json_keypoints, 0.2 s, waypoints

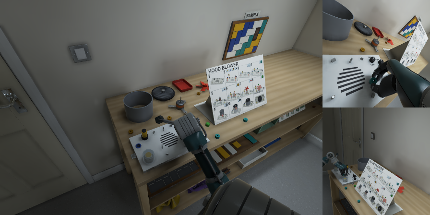R 360 -470 934, 6 -4 -100, 43 -90 6, 13, tips 15 33 124, 24 62 125, 6 59 125, -10 43 56, -22 42 51. Base. Head -46 40. Camera 110 -66 1493, 53 -55 -64, -72 -69 0
{"arm": {"points": [353.7, -464.8, 1053.4, 353.4, -455.1, 932.7, 367.3, -484.5, 934.7], "thumb": [14.6, 33.0, 123.9], "index": [24.0, 61.9, 125.4], "middle": [5.6, 59.2, 124.6], "ring": [-10.1, 43.1, 55.9], "little": [-21.9, 41.9, 51.1]}, "base": [0.0, 0.0, 0.000], "head": [-0.806, 0.697]}

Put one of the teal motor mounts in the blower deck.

{"arm": {"points": [353.6, -464.9, 1047.7, 355.9, -460.8, 927.3, 364.6, -479.3, 928.6], "thumb": [16.4, 45.9, 120.0], "index": [22.4, 53.1, 122.5], "middle": [6.3, 55.2, 123.3], "ring": [-10.2, 43.4, 55.7], "little": [-21.6, 41.9, 51.1]}, "base": [0.1, 0.1, 0.000]}
